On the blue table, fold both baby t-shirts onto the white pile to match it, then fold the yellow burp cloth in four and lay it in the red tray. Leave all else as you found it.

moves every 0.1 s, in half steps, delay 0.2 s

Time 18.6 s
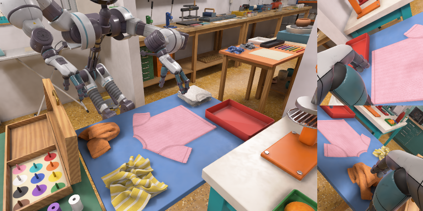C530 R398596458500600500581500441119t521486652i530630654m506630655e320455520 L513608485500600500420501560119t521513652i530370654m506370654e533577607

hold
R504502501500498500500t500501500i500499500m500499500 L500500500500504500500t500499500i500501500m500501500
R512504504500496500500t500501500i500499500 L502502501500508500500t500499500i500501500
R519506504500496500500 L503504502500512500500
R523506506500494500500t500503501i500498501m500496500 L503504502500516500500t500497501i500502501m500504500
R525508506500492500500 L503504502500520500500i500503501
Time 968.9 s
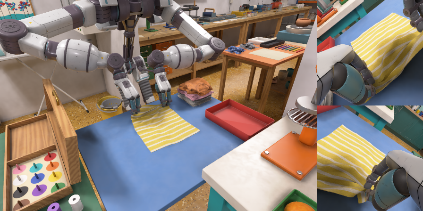C530 R464630465500600500553501415000t524554649i532571654m507566652e340535476 L501636494500600500455500589000t522449652i529428654m506431653e588587579

R502488494500498500500 L505476489502504501500i500523490
R502486494502498501500 L507474490503504502500m500509496e508480489
R503482492503498502500 L509472487503502502500e511476488
R505478489503498502500 L509470484503502502500i501523490
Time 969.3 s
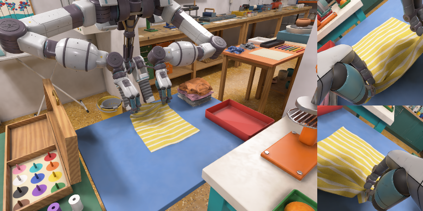C530 R464628464500600500554500416000t524554649i532571654m507566652e339535476 L502630493500600500458500591000t522449652i528428654m507432653e589584578

R505474486505500503500 L510470483505504503500
R506474485505500503500 L512472479505504503500
R507476483506498502500 L515472476503504502500
R508478481 L512476476503504502500i499523490
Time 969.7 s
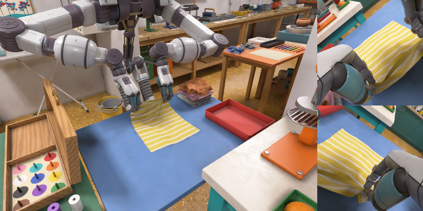C530 R465623462498600503554504416000t524554649i532571654m507566652e339533476 L504624490498600503460496591000t522449652i530429654m506432653e591580576

R508476479505498503500 L513476475505502503500
R511478478505498503500 L514478473507502505500
R514480473505500503500 L516478470507502505500e506478487
R515482469507500505500 L517480468505500503500e505476486
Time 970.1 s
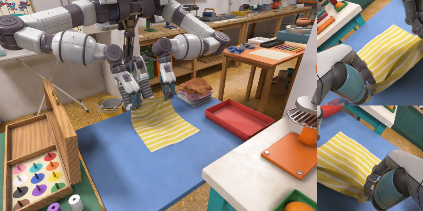C530 R466618458496600506555507417000t524554649i532571654m507566652e340531475 L506619485496600506462493592000t522449652i529429654m506432653e592576574

R516482467507498505500 L519480467504500505500e504480488
R517484465507498505500 L520484465505502506500t504469486
R519490467507500505500 L520488465507502505500
R519492467505500503500e525488481 L520490465505502503500
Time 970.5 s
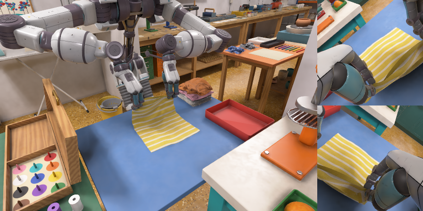C530 R469614452493599511556513418000t524554649i532571654m507566652e344529472 L510614478493599511463488592000t522449652i529429654m506432653e593571571

R517496465505498503500e527490482 L520498465505500503500t504469485i500524490m500510495
R517500465507500505500 L520504465507500505500
R520508465508500503500 L520506465507500505500
R518512464507500505500 L520510465507500505500
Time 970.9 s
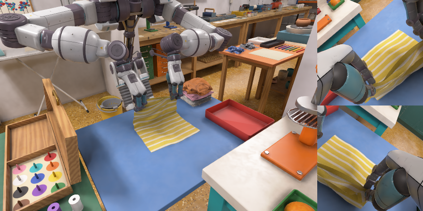C530 R473612445490598515556518419000t524554649i532571654m507566652e350528468 L514612471490598515465482592000t522448652i529428655m506432653e592569568

R518512464507500505500 L517512465507500505500
R519512467507500505500 L516512467507500505500
R516514470507500505500 L516514470505500503500
R515514472505500503500 L517514473504500505500e494496488
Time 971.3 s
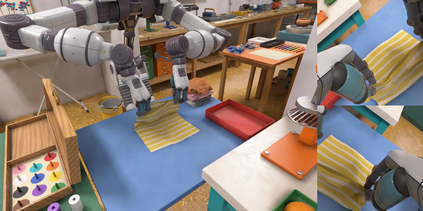C530 R477614437486597520555525420000t524554649i532571654m507566652e356529465 L518614464486597521466475591000t523448652i531429655m505432653e590569565

R514514473505500503500i497479491 L513514475504500505500
R513516475505500503500 L513514478505498503500
R513518478503500502500t502524489e525500488 L512518479503498502500
R511520478503500502500 L511518481503500502500
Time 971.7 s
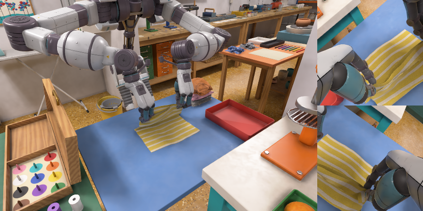C530 R480617432484596525554530421000t524554649i532571654m507566652e363530461 L521617459484595525467471590000t523448652i531429655m505432653e589568562

R509518480503500502500i498478491 L510518483503500502500
R509520484503500502500 L509518484503500502500
R508520486503500502500m500494497 L508520486503500502500
R506520487m500493497 L506518487503500502500
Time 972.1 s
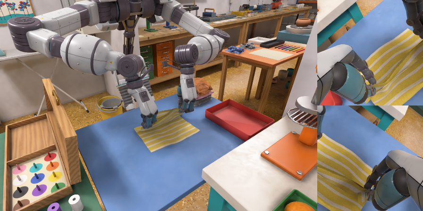C530 R482621427481594528553534423000t523554650i532572654m507566652e368531459 L523621454481594528467467588000t523448652i531429655m505432653e586569560

R506518487502500501500 L507518490
R505516489502500501500t502525488i497477490 L506514492502500501500
R503510495 L503510495
R501504498500500500500
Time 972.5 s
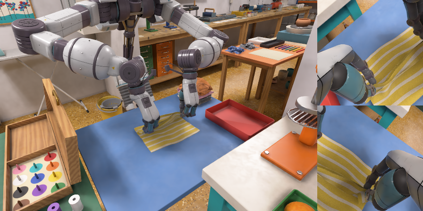C530 R484626424480593530553536423000t524554650i532571654m506565652e372533458 L525625451480593531468464587000t522448652i531429655m505432653e585570559

Ri493478491
Ri493479491
Ri495478491
Ri499477490m500494498 L500500500
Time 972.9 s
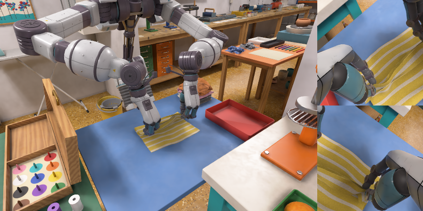C530 R484627423479593531553537424000t523555650i534570654m506564651e373533457 L525626450479593531468463587000t522448652i531429655m505432653e584571558

Rt503525489
hold
Ri502476490m501494497
Rt505526488
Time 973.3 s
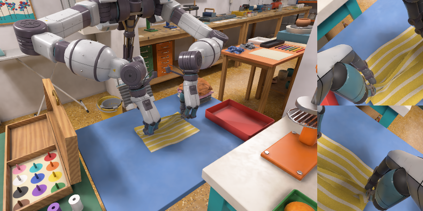C530 R484627423479593531553537424000t521555650i527570654m506563652e373533457 L525626451479593531468463587000t522448652i531429655m505432653e584571558

Ri500475489m501493496
Ri493478490
Ri492483492m501493497
Rt504518491i493486493
